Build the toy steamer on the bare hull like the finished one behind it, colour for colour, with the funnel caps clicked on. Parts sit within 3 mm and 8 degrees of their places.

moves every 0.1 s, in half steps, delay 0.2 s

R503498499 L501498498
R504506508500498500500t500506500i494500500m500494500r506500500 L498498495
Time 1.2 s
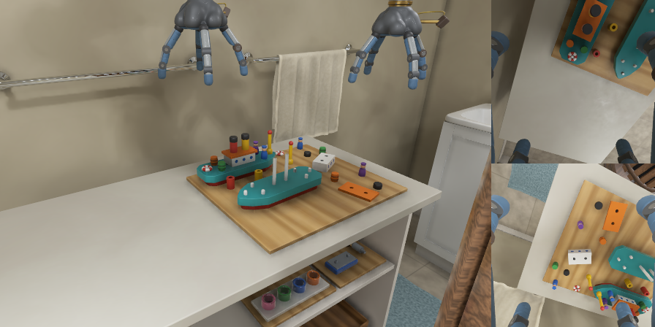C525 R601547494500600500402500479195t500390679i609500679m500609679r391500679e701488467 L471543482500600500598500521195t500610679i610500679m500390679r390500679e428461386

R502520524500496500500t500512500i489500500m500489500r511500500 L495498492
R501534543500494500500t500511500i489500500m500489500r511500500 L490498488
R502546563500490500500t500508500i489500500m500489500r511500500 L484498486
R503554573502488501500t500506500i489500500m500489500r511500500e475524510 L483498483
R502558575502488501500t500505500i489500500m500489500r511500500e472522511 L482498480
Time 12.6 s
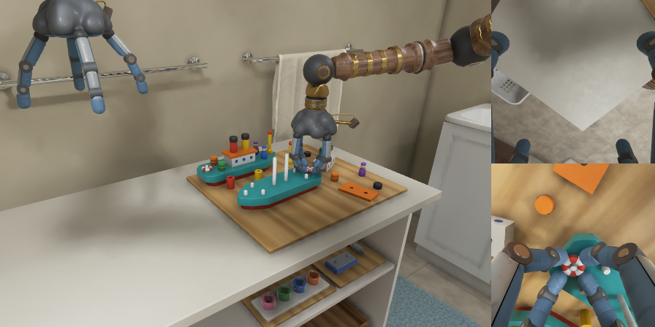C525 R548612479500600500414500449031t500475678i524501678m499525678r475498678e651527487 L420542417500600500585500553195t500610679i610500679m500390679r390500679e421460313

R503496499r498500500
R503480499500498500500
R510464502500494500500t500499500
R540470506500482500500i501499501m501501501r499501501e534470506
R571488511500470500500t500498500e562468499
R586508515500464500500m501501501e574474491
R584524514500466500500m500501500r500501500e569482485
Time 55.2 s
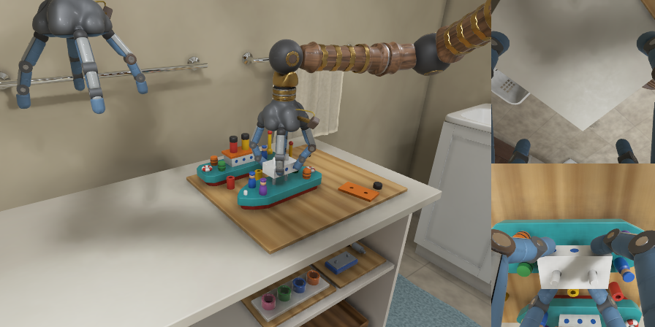C525 R524604461500600500401500517069t500456678i544499678m498545678r455501678e626534485 L420542417500600500585500553195t500610679i610500679m500390679r390500679e421460313

R503514499t499509497i488508496m508489496
hold
hold
Rt500507498i491504498m504491498r511496497
Rt500502499i497502499m502497499r504498499
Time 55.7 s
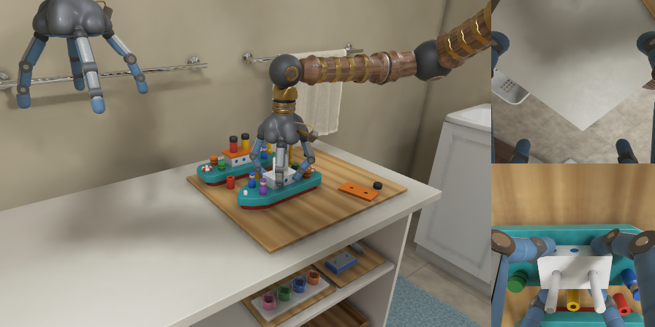C525 R524610461500600500401500517069t500456678i544499678m498545678r455501678e626536484 L420542417500600500585500553195t500610679i610500679m500390679r390500679e421460313

Rt500499500i501500500m500501500r499500500
Rt500499500m500501500r499499500
Rt500498500i502501500m500502500r498499500
Rt500497500i503501500m501502500r498499500
Rt500493500i506501500m501506500r494499500
Rt500493500i506501500m502507500r494498500
Rt500496500m501505500r496499500
Rr499499500
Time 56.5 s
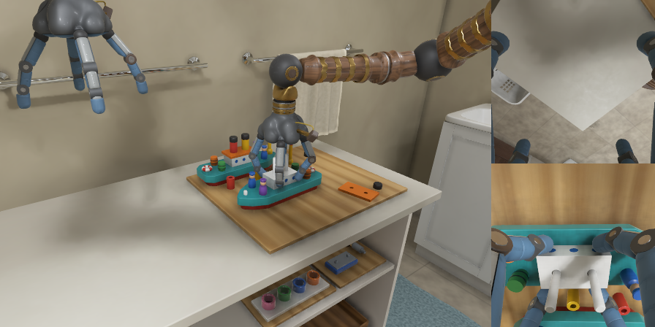C525 R524609461500600500401500517080t500450678i549499678m498550678r449502679e626536484 L420542417500600500585500553195t500610679i610500679m500390679r390500679e421460313

R503496499m501500500
R503478499m501500500
R503456499m501500500
R503428499500498500500m500500501
R509410499500494500500i501500500e494454521
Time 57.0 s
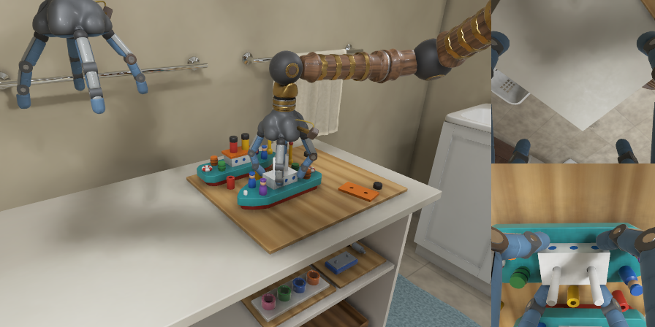C525 R524605461500600500401500517087t500447678i552500678m500553678r447500679e626534485 L420542417500600500585500553195t500610679i610500679m500390679r390500679e421460313

R532410501500492500500
R559428502500492500500
R585470501500492500500
R600508501498492499500
R606530501498492499500e601508486
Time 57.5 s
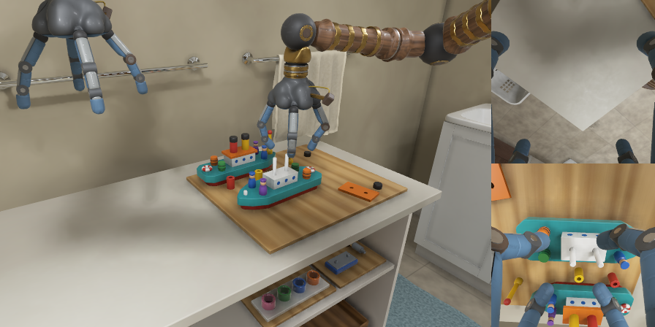C525 R535586462499600501401499510087t500447678i553500678m500553679r447500679e636526489 L420542417500600500585500553195t500610679i610500679m500390679r390500679e421460313

R604536500498492499500
R604538500499492497500
R604538500501492498500
R602538501501492498500
R598544500499494497500e597494463
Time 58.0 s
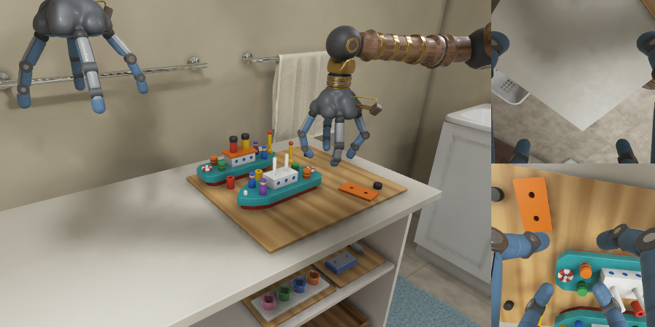C525 R563596462499600500400499503087t500447678i553500678m500553679r447500679e666528482 L420542417500600500585500553195t500610679i610500679m500390679r390500679e421460313

R585560501498494499500e580496463
R566570501500492500500e560506465
R539564499
R517550500
R504528500
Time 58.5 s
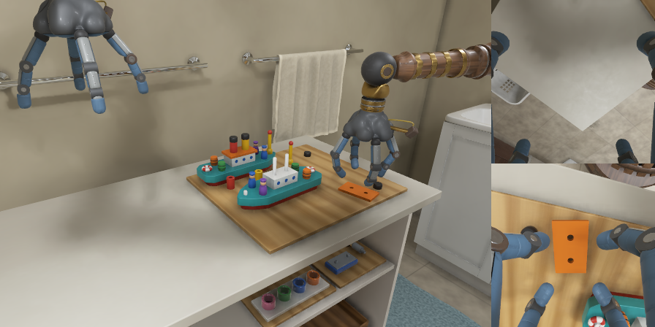C525 R582612463499600500400499496087t500447678i553500678m500553679r447500679e686529472 L420542417500600500585500553195t500610679i610500679m500390679r390500679e421461313

hold
hold
hold
R499510497
R496522499
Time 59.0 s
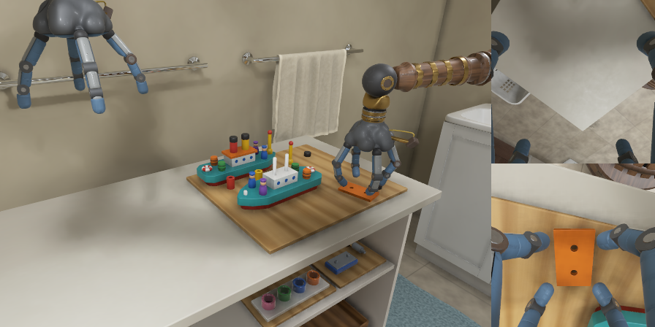C525 R583615463500600500400500496087t500447678i553500678m500553679r447500679e686531471 L420542417500600500585500553195t500610679i610500679m500390679r390500679e421461313

R498524499
R500518500
hold
R503502499
hold
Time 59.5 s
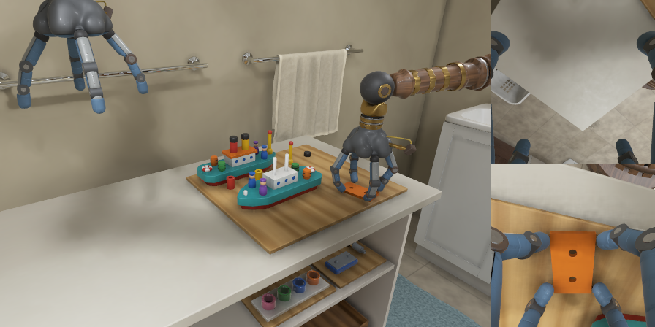C525 R582620463500600500400500496087t500447678i553500678m500553679r447500679e685533471 L420542417500600500585500553195t500610679i610500679m500390679r390500679e421460313

hold
Rt500502500i498500500m500497500r502500500
Rt500504500i496500500m500495500r505500500
Rm500495500
Rt500504501i496500501m500495500r504500501
Rt500504500i496500500m500495500r504500500
Rt500505500i496500500m500495500r505500500
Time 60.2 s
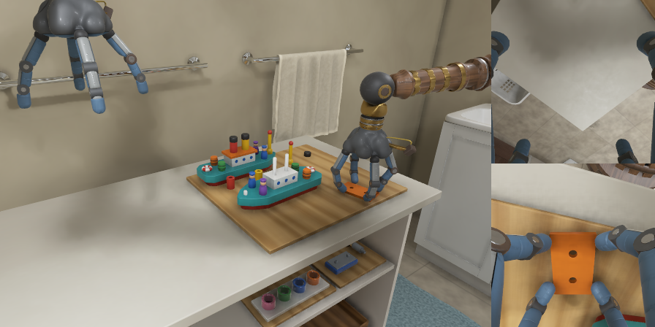C525 R582620463500600500400500496078t500451678i550500678m500549679r451500679e685533471 L420542417500600500585500553195t500610679i610500679m500390679r390500679e421461313

Rt500505500i495500500m500499500r506500500
Rt500505500i500501500r501500500
Rt500505500
Rt500503499i495499499m499494498r506501498
Rt500505498i491499498m499489497r510501497
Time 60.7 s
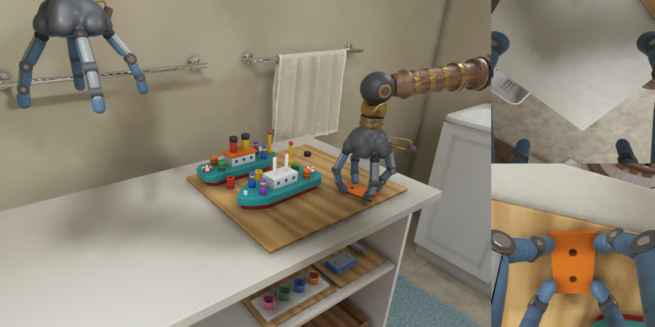C525 R582620463500600500400500497072t500456679i548501679m501547680r453499680e685533471 L420542417500600500585500553195t500610679i610500679m500390679r390500679e421461313

hold
R501498498
R501482498500498500500
R501462498500494500500
R498446499500482500500
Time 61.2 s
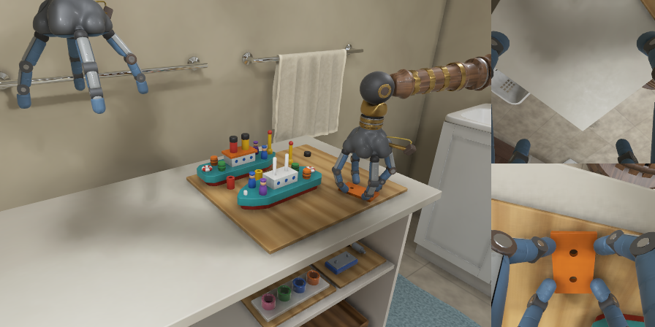C525 R582619463500600500400500496068t500457679i546503679m503545679r455497679e685532471 L420542417500600500585500553195t500610679i610500679m500390679r390500679e421461313

R492440499500470500500
R484440498500466500500
R473444499500466500500
R462450499500464500500
R453458500500464500500
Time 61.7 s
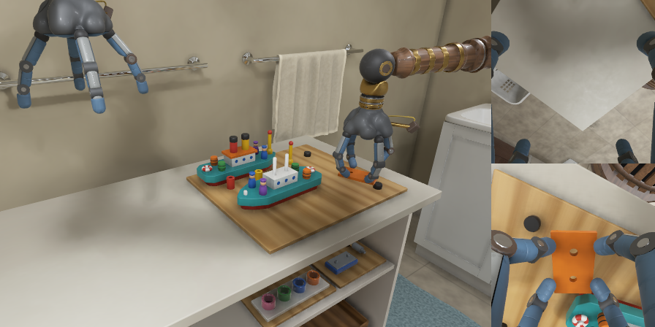C525 R578604463500600500404500471068t500457679i546503679m503545679r455497679e681522479 L420542417500600500585500553195t500610679i610500679m500390679r390500679e421460313

R447466500500466500500
R445470499500466500500
R445472499500466500500e434470533
R445474499499466502500
R443474498499464502500
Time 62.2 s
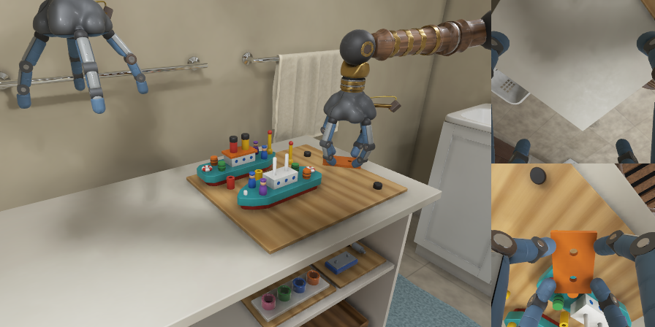C525 R564594463501600500419501441068t500457679i546503679m503545679r455497679e664514488 L420542417500600500585500553195t500610679i610500679m500390679r390500679e421460313

R443476498500464500500
R443474498499466502500
R443474498499466502500
R443474498499466502500
R443476498502466501500
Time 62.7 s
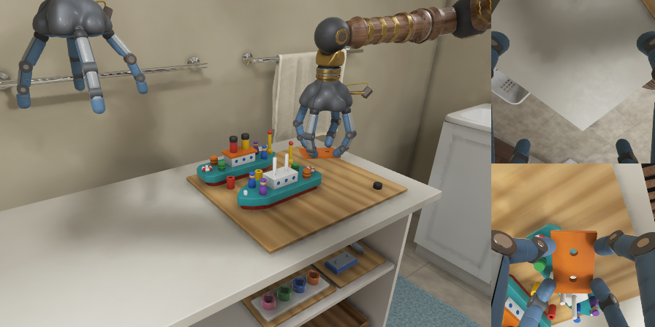C525 R547588462500600500443500418068t500457679i546503679m503545679r455497679e646508494 L420542417500600500585500553195t500610679i610500679m500390679r390500679e421460313

R445476499502466501500
R445478499499464502500e438478505
R443484498499464502500e439480503
R442494500501468503500
R460512500499480502500
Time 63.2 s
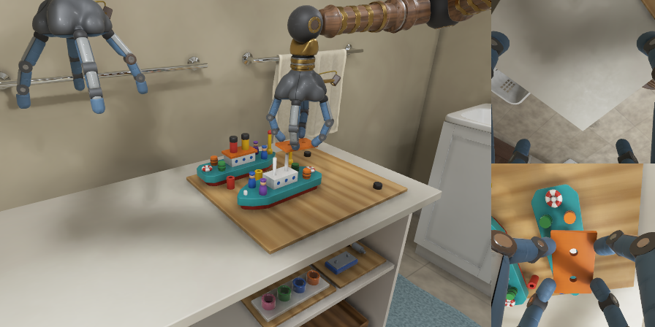C525 R531582462500600500474500403068t500457679i546503679m503545679r455497679e629502496 L420542417500600500585500553195t500610679i610500679m500390679r390500679e421460313

R479524499500490500500
R496520499
R503506499
hold
hold
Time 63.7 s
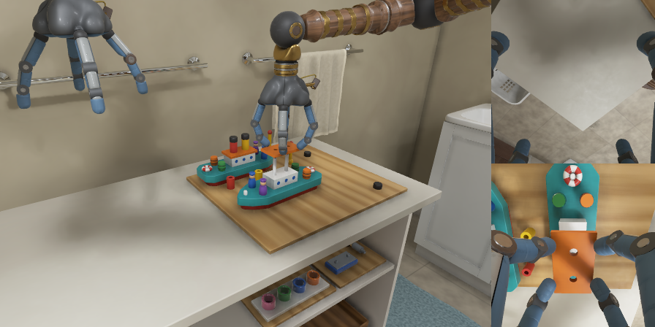C525 R525586462501600500484500401068t500457679i546503679m503545679r455497679e623503495 L420542417500600500585500553195t500610679i610500679m500390679r390500679e421460313

R500510500
R500522500499498502500
R501522498
R503518499
R504522500
